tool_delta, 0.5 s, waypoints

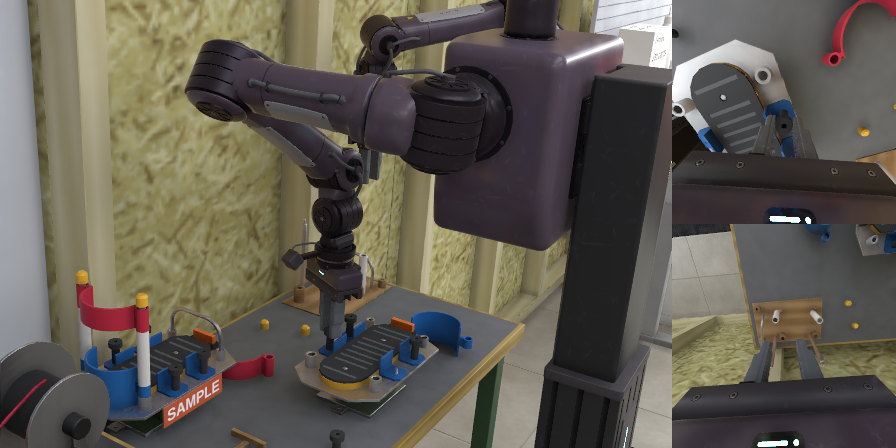R 94 482 1627, 0 100 0, -54 0 -84, 31. L 27 655 1280, 0 100 0, -52 0 86, 21. Base. Camera 760, 2 34 94, 100 -5 0

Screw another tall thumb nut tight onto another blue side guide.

R500500500 L499500500500500598479
